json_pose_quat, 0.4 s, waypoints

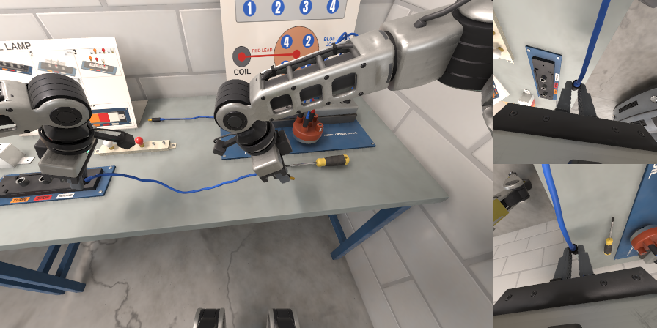R 382 -83 939, 5 -47 -88, 100 9 1, 13. L 362 364 944, -5 44 -90, -99 -14 -2, 13. Base. Head 0 50. Camera 117 0 1294, 64 0 -77, 0 -100 0
{"right": {"position": [0.382, -0.083, 0.939], "rotation": [0.184, 0.657, 0.713, -0.162], "gripper": 0.013}, "left": {"position": [0.362, 0.364, 0.944], "rotation": [0.155, -0.736, 0.638, 0.167], "gripper": 0.013}, "base": [0.000, 0.000, 0.000], "head": [-0.001, 0.879]}

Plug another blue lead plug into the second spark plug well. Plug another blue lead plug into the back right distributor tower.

{"right": {"position": [0.385, -0.084, 0.958], "rotation": [0.148, 0.671, 0.716, -0.124], "gripper": 0.000}, "left": {"position": [0.389, 0.337, 0.961], "rotation": [0.118, -0.754, 0.635, 0.120], "gripper": 0.000}, "head": [0.000, 0.876]}
